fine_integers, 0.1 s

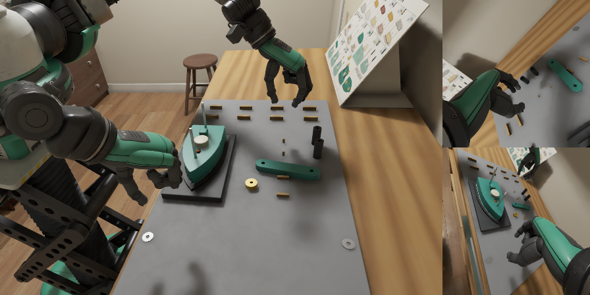R 427 -186 115, 1 -1 -100, 72 69 0, 25, tips 15 19 125, 15 75 126, 6 43 74, -10 40 66, -21 39 59. L 626 125 114, -1 0 -100, -98 17 1, 32, tips 15 -23 124, 23 -70 125, 6 -71 125, -10 -40 66, -22 -39 60. Base. Camera 615 -493 442, -19 78 -60, 98 18 -9
42747,-18612,11498,12281,28776,-9,2530,1510,1870,12452,1500,7454,12550,638,4347,7425,-987,4024,6608,-2097,3940,5941,62616,12474,11386,20137,-24005,-97,3201,1514,-2339,12434,2333,-7022,12540,612,-7058,12537,-1013,-4031,6608,-2170,-3922,5981,0,0,0

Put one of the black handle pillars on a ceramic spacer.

42647,-20099,9861,11468,29320,35,2526,1525,1876,12454,1495,7437,12547,636,4356,7445,-999,4082,6536,-2138,3932,5892,66774,11096,10545,21704,-22679,2,3202,1497,-2289,12440,2335,-7083,12554,611,-7098,12545,-1045,-4037,6564,-2145,-3923,5988,10,-12,1
